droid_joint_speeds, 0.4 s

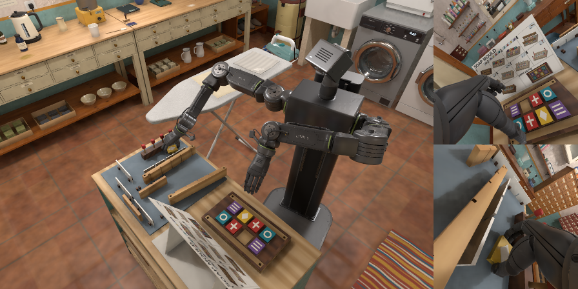R joints 67 102 -97 100 46 -38 53, 357 -631 853, -11 -18 -98, 87 -50 0, 49, tips 13 7 105, 20 69 105, 5 69 105, -8 34 52, -17 33 47. L joints 118 5 -101 96 80 -80 93, 489 -91 1092, 0 0 -100, -100 0 0, 81, tips 13 10 103, 18 -89 104, 3 -90 105, -11 -90 102, -24 -88 86. Torso joints 705. Base. Camera 1118 190 1936, -59 -41 -70, -56 83 -2

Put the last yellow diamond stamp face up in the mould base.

[0.03, 0.13, 0.22, 0.12, 0.23, -0.17, -0.26, 0.58, 0.000, 0.000, 0.000, 0.000, 0.000, 0.000, 0.000, 0.000, 0.000, -0.002, 0.000, -0.006, -0.001, 0.000, -0.005, 0.00, 0.00, 0.00, 0.00, 0.00, 0.00, 0.00, 0.00, 0.000, 0.000, 0.000, 0.000, 0.000, 0.000, 0.000, 0.000, 0.000, 0.000, 0.000, 0.000, 0.000, 0.000, 0.000, 0.000, 0.000, 0.000, 0.000]
